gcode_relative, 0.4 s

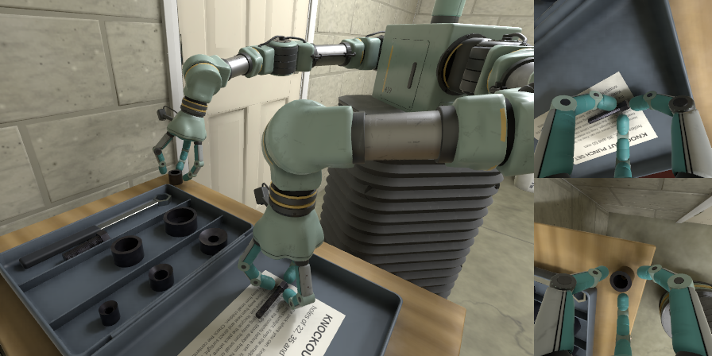R 688 64 792, 30 12 -95, -86 -39 -32, 47, tips 0 -32 147, 28 16 146, -27 16 146. L 488 441 770, 0 0 -100, -68 -73 0, 22, tips 0 19 132, 17 -9 133, -17 -10 133. Camera 574 751 1116, -15 -88 -45, -99 14 5

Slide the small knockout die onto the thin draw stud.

T1 G91 G1 X0.7 Y0.8 Z-4.9 A0.0 B0.0 C0.0 S47.6
T2 G91 G1 X0.1 Y-0.3 Z-3.1 A0.0 B0.0 C0.0 S22.1
